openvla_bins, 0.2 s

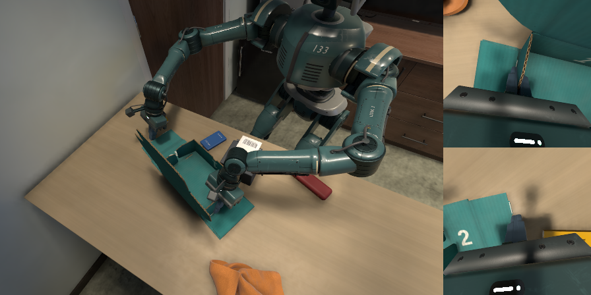R -279 -44 925, -24 71 66, -66 -62 43, 0. L -20 196 741, -29 76 58, -68 -59 44, 3. Base. Camera 734, -1 -59 -81

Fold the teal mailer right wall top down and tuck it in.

128 125 124 122 134 124 0 128 128 128 128 128 128 0 128 128 128
